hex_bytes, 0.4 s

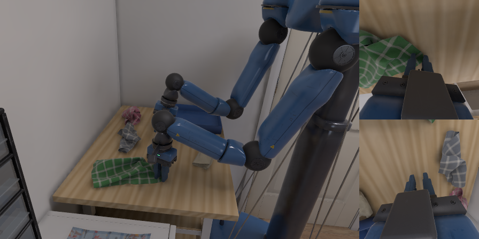R -56 506 915, -24 97 -8, -97 -23 9, 22. L -31 570 684, 0 100 0, 88 0 -47, 20. Base. Camera 583, 3 44 90, 100 -6 0

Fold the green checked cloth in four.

800800800800800800C417FB7E8800800800800DC0800800800
